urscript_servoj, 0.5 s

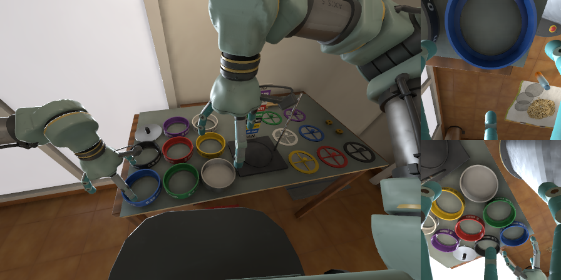R joints 110 23 -76 117 -107 125 108, 352 -63 280, 0 0 -100, -59 81 0, 126, tips 0 -73 149, 61 35 150, -61 35 150. L joints 103 60 -104 136 -118 101 -91, 350 264 101, 0 0 -100, -69 -73 0, 138, tips 0 77 146, 67 -38 146, -67 -38 146. Torso joints 323. Base. Head -3 47. Camera 104 -3 538, 68 -4 -73, -6 -100 0
servoj([1.9226, 0.4098, -1.3198, 2.0470, -1.8669, 2.1879, 1.8930]) # right
rq_move(28) # right
set_thumb([0.000, -0.073, 0.149]) # right
set_index([0.061, 0.035, 0.150]) # right
set_middle([-0.061, 0.035, 0.150]) # right
servoj([1.8004, 1.0535, -1.8103, 2.3651, -2.0682, 1.7664, -1.5818]) # left
rq_move(8) # left
set_thumb([0.000, 0.077, 0.146]) # left
set_index([0.067, -0.038, 0.146]) # left
set_middle([-0.067, -0.038, 0.146]) # left
set_torso([0.323])
set_base([0.000, 0.000, 0.0000])
set_head([-0.0561, 0.8164])

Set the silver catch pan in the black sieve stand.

servoj([1.6783, 0.4054, -1.4823, 2.0938, -2.0873, 2.0060, 1.9714]) # right
rq_move(8) # right
set_thumb([0.000, -0.077, 0.147]) # right
set_index([0.066, 0.039, 0.147]) # right
set_middle([-0.066, 0.039, 0.147]) # right
servoj([1.7213, 0.9032, -1.7895, 2.3339, -2.1026, 1.7255, -1.4476]) # left
set_index([0.066, -0.038, 0.147]) # left
set_middle([-0.066, -0.038, 0.147]) # left
